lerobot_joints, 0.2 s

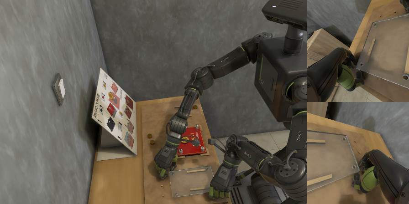R joints 71 -6 -92 55 59 -44 24, 552 173 8, 2 1 -100, 69 72 2, 10, tips 18 29 106, 18 64 108, 6 43 74, -10 40 66, -21 39 60. L joints 78 61 -114 131 30 -92 129, 368 296 7, 1 0 -100, -69 -72 -1, 10, tips 17 -29 106, 18 -65 107, 6 -44 74, -10 -40 67, -22 -39 60. Torso joints 421. Base. Camera 550 970 992, 2 -80 -59, -99 6 -11
{"right_j1.pos": 71.3, "right_j2.pos": -6.4, "right_j3.pos": -91.7, "right_j4.pos": 54.7, "right_j5.pos": 59.1, "right_j6.pos": -43.6, "right_j7.pos": 24.4, "right_grip.pos": 10, "right_thumb_x.pos": 17.7, "right_thumb_y.pos": 29.3, "right_thumb_z.pos": 106.3, "right_index_x.pos": 17.7, "right_index_y.pos": 64.5, "right_index_z.pos": 107.7, "right_middle_x.pos": 6.3, "right_middle_y.pos": 43.5, "right_middle_z.pos": 74.1, "right_ring_x.pos": -9.8, "right_ring_y.pos": 40.2, "right_ring_z.pos": 65.8, "right_little_x.pos": -21.1, "right_little_y.pos": 38.8, "right_little_z.pos": 59.7, "left_j1.pos": 78.0, "left_j2.pos": 60.9, "left_j3.pos": -114.3, "left_j4.pos": 131.5, "left_j5.pos": 30.2, "left_j6.pos": -91.7, "left_j7.pos": 129.2, "left_grip.pos": 10, "left_thumb_x.pos": 17.2, "left_thumb_y.pos": -29.4, "left_thumb_z.pos": 106.1, "left_index_x.pos": 17.6, "left_index_y.pos": -64.5, "left_index_z.pos": 107.4, "left_middle_x.pos": 6.4, "left_middle_y.pos": -43.5, "left_middle_z.pos": 74.2, "left_ring_x.pos": -9.9, "left_ring_y.pos": -40.3, "left_ring_z.pos": 66.5, "left_little_x.pos": -21.6, "left_little_y.pos": -38.9, "left_little_z.pos": 60.0, "t1.pos": 421.2, "forward.pos": 0.0, "left.pos": 0.0, "turn_left.pos": 0.0}

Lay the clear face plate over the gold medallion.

{"right_j1.pos": 71.7, "right_j2.pos": -6.1, "right_j3.pos": -91.5, "right_j4.pos": 55.9, "right_j5.pos": 58.7, "right_j6.pos": -44.3, "right_j7.pos": 25.3, "right_grip.pos": 10, "right_thumb_x.pos": 17.5, "right_thumb_y.pos": 29.1, "right_thumb_z.pos": 106.2, "right_index_x.pos": 17.1, "right_index_y.pos": 64.9, "right_index_z.pos": 107.6, "right_middle_x.pos": 6.2, "right_middle_y.pos": 43.5, "right_middle_z.pos": 73.7, "right_ring_x.pos": -9.9, "right_ring_y.pos": 40.4, "right_ring_z.pos": 65.4, "right_little_x.pos": -20.9, "right_little_y.pos": 38.7, "right_little_z.pos": 59.8, "left_j1.pos": 78.6, "left_j2.pos": 61.1, "left_j3.pos": -113.7, "left_j4.pos": 131.9, "left_j5.pos": 31.0, "left_j6.pos": -92.2, "left_j7.pos": 128.7, "left_grip.pos": 10, "left_thumb_x.pos": 17.2, "left_thumb_y.pos": -29.2, "left_thumb_z.pos": 106.3, "left_index_x.pos": 17.0, "left_index_y.pos": -64.5, "left_index_z.pos": 107.3, "left_middle_x.pos": 6.4, "left_middle_y.pos": -43.5, "left_middle_z.pos": 74.3, "left_ring_x.pos": -10.0, "left_ring_y.pos": -40.4, "left_ring_z.pos": 66.8, "left_little_x.pos": -21.1, "left_little_y.pos": -39.0, "left_little_z.pos": 60.2, "t1.pos": 421.1, "forward.pos": 0.0, "left.pos": -0.2, "turn_left.pos": 0.0}
